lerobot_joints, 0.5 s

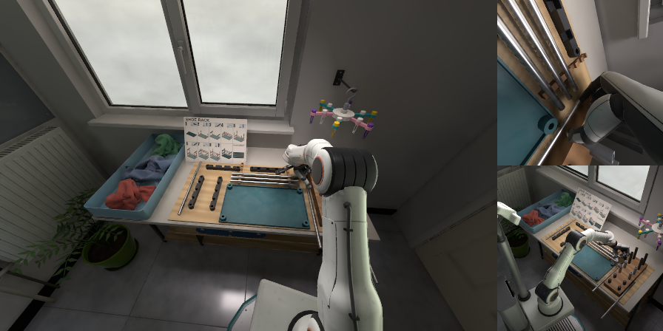R joints -15 41 89 -65 41 18, 748 45 43, -7 -60 -80, 95 21 -24, 51, tips 21 17 177, 21 116 177, 9 62 105, -14 57 93, -30 55 85. Torso joints 498. Base. Camera 22 181 770, 70 21 -68, 29 -96 0
{"j1.pos": -14.8, "j2.pos": 41.2, "j3.pos": 88.5, "j4.pos": -65.3, "j5.pos": 41.2, "j6.pos": 18.0, "grip.pos": 37, "thumb_x.pos": 21.5, "thumb_y.pos": 16.9, "thumb_z.pos": 176.7, "index_x.pos": 21.2, "index_y.pos": 115.7, "index_z.pos": 177.4, "middle_x.pos": 8.6, "middle_y.pos": 61.7, "middle_z.pos": 105.5, "ring_x.pos": -14.3, "ring_y.pos": 57.4, "ring_z.pos": 93.5, "little_x.pos": -30.1, "little_y.pos": 55.5, "little_z.pos": 84.8, "t1.pos": 497.6, "forward.pos": 0.0, "left.pos": 0.0, "turn_left.pos": 0.0}

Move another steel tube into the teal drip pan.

{"j1.pos": -15.2, "j2.pos": 31.7, "j3.pos": 104.7, "j4.pos": -72.0, "j5.pos": 37.9, "j6.pos": 28.8, "grip.pos": 37, "thumb_x.pos": 21.5, "thumb_y.pos": 16.8, "thumb_z.pos": 176.7, "index_x.pos": 21.2, "index_y.pos": 115.7, "index_z.pos": 178.4, "middle_x.pos": 8.7, "middle_y.pos": 61.8, "middle_z.pos": 105.4, "ring_x.pos": -14.4, "ring_y.pos": 57.4, "ring_z.pos": 93.5, "little_x.pos": -30.1, "little_y.pos": 55.4, "little_z.pos": 84.0, "t1.pos": 497.6, "forward.pos": 0.0, "left.pos": 0.0, "turn_left.pos": 0.0}
